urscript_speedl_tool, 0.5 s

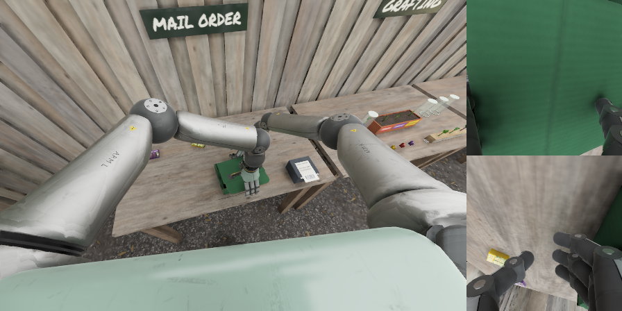R 0 719 533, -56 83 5, 33 27 -91, 22, tips 0 -22 145, 23 20 146, 0 17 147, -23 20 147. L 60 671 333, -5 99 12, -33 -13 94, 126, tips 0 73 145, 23 -72 146, 0 -72 146, -23 -73 146. Base. Head -6 55. Camera 777, 0 82 57, 100 0 0

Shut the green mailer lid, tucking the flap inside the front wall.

speedl(in_tool([0.000, 0.000, 0.000, 0.00, 0.00, 0.00]), a=5) # right
rq_move(200) # right
set_thumb([0.000, 0.000, 0.000]) # right
set_index([0.000, 0.000, 0.000]) # right
set_middle([0.000, 0.008, 0.000]) # right
set_ring([0.000, 0.000, 0.000]) # right
speedl(in_tool([0.001, 0.090, -0.011, -0.33, -0.01, -0.01]), a=5) # left
rq_move(1) # left
set_thumb([0.000, 0.000, 0.000]) # left
set_index([0.000, 0.004, 0.003]) # left
set_middle([0.000, 0.001, 0.002]) # left
set_ring([0.000, 0.007, 0.002]) # left
set_base([0.000, 0.000, 0.000])
set_head([0.00, 0.00])
